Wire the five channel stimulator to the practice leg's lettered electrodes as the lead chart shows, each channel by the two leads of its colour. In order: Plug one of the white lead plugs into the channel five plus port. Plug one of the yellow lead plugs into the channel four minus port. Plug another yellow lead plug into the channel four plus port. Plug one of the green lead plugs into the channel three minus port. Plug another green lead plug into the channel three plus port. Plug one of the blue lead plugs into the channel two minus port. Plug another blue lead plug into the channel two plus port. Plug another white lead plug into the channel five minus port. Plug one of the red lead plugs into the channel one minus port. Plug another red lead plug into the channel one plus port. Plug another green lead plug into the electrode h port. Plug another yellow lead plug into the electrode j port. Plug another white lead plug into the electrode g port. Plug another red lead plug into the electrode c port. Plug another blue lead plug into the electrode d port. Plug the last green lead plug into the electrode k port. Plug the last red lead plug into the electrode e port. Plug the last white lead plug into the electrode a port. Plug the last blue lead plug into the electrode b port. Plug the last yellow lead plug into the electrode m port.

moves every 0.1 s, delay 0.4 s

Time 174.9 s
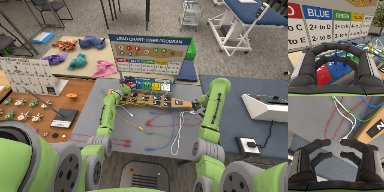C555 R591670336500600500448500585020t519482631i518518630m482518630r482483630e564629268 L484662401560500580580500440000t518507631i518496631m482490629r482509629e451641276

hold
L501501499
L501503498
L501504498
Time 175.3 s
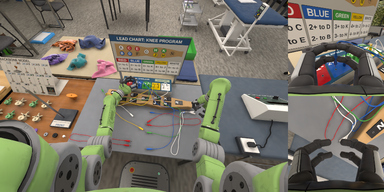C555 R591670336500600500448500585020t519482631i518518630m482518630r482483630e564629268 L484662401559500580580500441000t518507631i518496631m482490629r482509629e451641276

L500504499
L500505499
L500507499
L500508499
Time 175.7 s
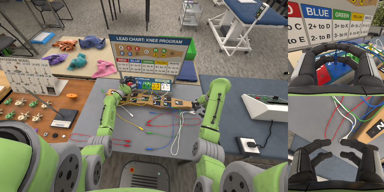C555 R591670336500600500448500585020t519482631i518518630m482518630r482483630e564629268 L484663401559500580580500441000t518507631i518496631m482490629r482509629e451641276

L500507499
L499509498
L499511497
L499511497
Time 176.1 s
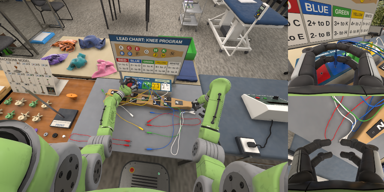C555 R591670336500600500448500585020t519482631i518518630m482518630r482483630e564629268 L484666400559500580580500441000t518506631i518496631m482490629r482509629e451641277

L499512497
L499513496
L499514496
hold
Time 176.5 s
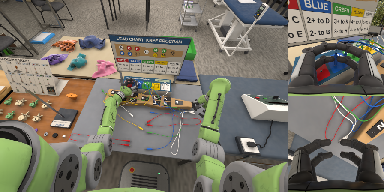C555 R591670337500600500448500585020t519482631i518518630m482518630r482483630e564629268 L484668401559499580580500441000t518507631i518496631m482490629r482509629e451641279

hold
L500506498r500474480
L500501499
L500498499
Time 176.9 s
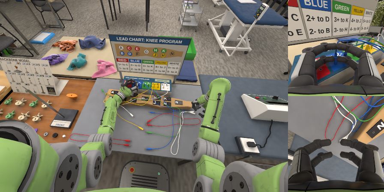C555 R591670337500600500448500585020t519482631i518518630m482518630r482483630e564629269 L484669401559499580580501441000t518507631i518496631m482490629r482509629e451641280

L500497499
hold
L500497499
hold
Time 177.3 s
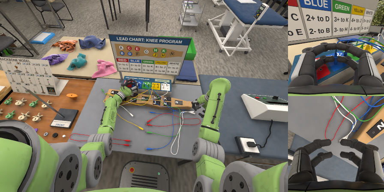C555 R591670337500600500448500585020t519482631i518518630m482518630r482483630e564629269 L484669401559500580580500441000t518507631i518496631m482490629r482509629e451641279

hold
R501490501500504500500t500495500i500506500m500506500r500494500
R503482503500509500500t500493500i500507500m500507500r500492500e503484506 Le500500502
R505488507500517500500
R506501510500525500500
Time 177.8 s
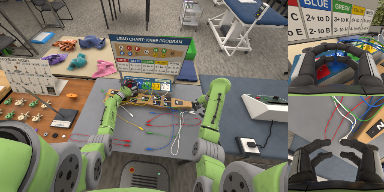C555 R591669336500600500448500585020t519482631i518518630m482518630r482483630e564629268 L484669400559500580580500441000t518506631i518496631m482490629r482509629e451641278

R508515513500532500500 L500497499
R509525513501535500500
R509534512501532499500
R508537510501527499500
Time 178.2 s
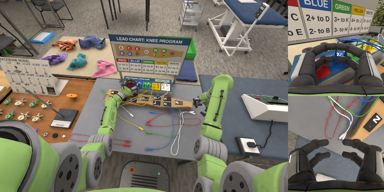C555 R592665338500600500460500591032t519476631i518523630m482524630r482476630e565624270 L484669400559500580580500441000t518506631i518496631m482490629r482509629e452641278

R505533507501518499500
R502526504501509499500
R500515501501503499500
hold
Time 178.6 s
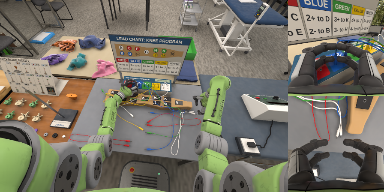C555 R596675344499600499506501600034t519475631i518524630m482525630r482475630e567625274 L484669400559500580580500441000t518506631i518496631m482490629r482509629e451641277

hold
R500499499501500500500
hold
hold
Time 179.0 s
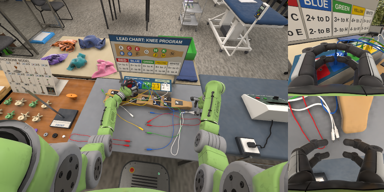C555 R597687346500600499523501597034t519475631i518525630m482525630r482475630e568627275 L484669400559500580580500441000t518506631i518496631m482490629r482509629e451641277

hold
hold
R500499498
R501499498
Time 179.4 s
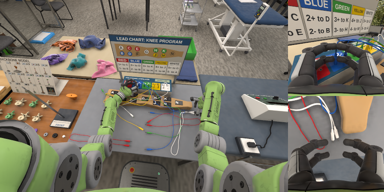C555 R597687347500600500524500597034t519475631i518525630m482525630r482475630e568627275 L484669400559500580580500441000t518506631i518496631m482490629r482509629e451641277

R501499498
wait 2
R500507497500499500500
R501514497500498500500
R501517497500497500500
R501516497
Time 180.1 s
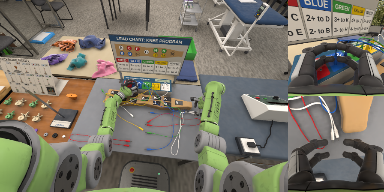C555 R598687346500600500524500597034t519475631i518525630m482525630r482475630e568627275 L484669400559500580580500441000t518506631i518496631m482490629r482509629e451641277

R501514497501499500500
R500511498
R499508499
R500505499
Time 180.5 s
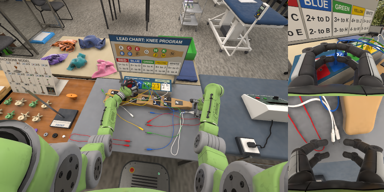C555 R598692346500600499521501598034t519475631i518525630m482525630r482475630e568629275 L484669400559500580580500441000t518506631i518496631m482490629r482509629e451641277

hold
hold
Li500528476
hold
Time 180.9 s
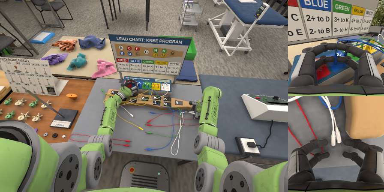C555 R598697346500600500520500598034t519475631i518525630m482525630r482475630e568630274 L484669400559500580580500441000t518506631i518496631m482490629r482509629e451641277

Rt500505500i500498500m500497500r500502500
Rt500507500i500495500m500492500r500508500
R499500499m500495500r500510500 Lm500527480
Ri500495500m500495500r500505500
Ri500495500m500496500r500504500
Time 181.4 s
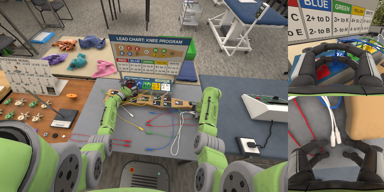C555 R598698346500600500520500598033t519475631i518524630m482525630r482475630e568630274 L484669400559500580580500441000t518506631i518496631m482490629r482509629e451641277

Rt500501500i500495500
Rt500502500i500499500
Rt500502499i500495498m500495498r500505498
Rt500509494i500484491m500485491r500515491
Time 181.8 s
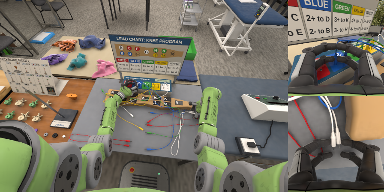C555 R598698346500600500520500598021t519482631i518519630m482518630r482483630e568630274 L484669400559500580580500441000t518506631i518496631m482490629r482509629e451641277

Rt500515490i500475483m500477484r500523484
Rt500513492i500480487m500484490r500516490
Rt500501502i500501502m500509506r500491506
Rt499501503
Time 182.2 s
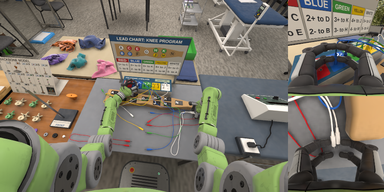C555 R598698346500600500520500598018t519483630i518517630m482513629r482487629e568630274 L484669400559500580580500441000t518506631i518496631m482490629r482510629e451641277

R500500498
Rt499503501i500499501
R500499499 L500499499
hold
